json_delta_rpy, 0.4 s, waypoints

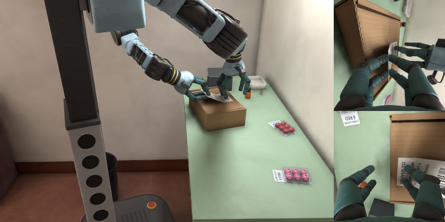R 474 -15 93, 8 -1 -100, -99 8 -8, 61, tips 18 -39 131, 19 39 131, -19 39 131, -19 -39 131. L 356 -5 106, 83 -8 -54, 54 -5 84, 0, tips 18 4 130, 19 -8 130, -19 -7 130, -19 5 130. Base. Camera -101 -964 600, 26 84 -48, 95 -32 -4

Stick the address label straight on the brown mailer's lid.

{"right": {"position": {"x": -0.6, "y": 0.0, "z": -6.6}, "rotation": {"roll": 0.0, "pitch": -0.1, "yaw": 0.0}, "grip": 0.56, "thumb": {"thumb_x": 0.0, "thumb_y": -0.8, "thumb_z": 0.2}, "index": {"index_x": 0.0, "index_y": 0.4, "index_z": 0.0}, "middle": {"middle_x": 0.0, "middle_y": 0.5, "middle_z": 0.0}, "ring": {"ring_x": 0.0, "ring_y": -0.4, "ring_z": 0.0}}, "left": {"position": {"x": 0.1, "y": 0.1, "z": -0.1}, "rotation": {"roll": 0.1, "pitch": 0.1, "yaw": 0.0}, "thumb": {"thumb_x": 0.0, "thumb_y": -7.7, "thumb_z": -4.1}, "index": {"index_x": 0.0, "index_y": 10.9, "index_z": -5.3}, "middle": {"middle_x": 0.0, "middle_y": 10.6, "middle_z": -5.0}, "ring": {"ring_x": 0.0, "ring_y": -10.8, "ring_z": -5.9}}, "base": {"forward": 0.1, "left": 0.0, "turn_left": 0.0}}
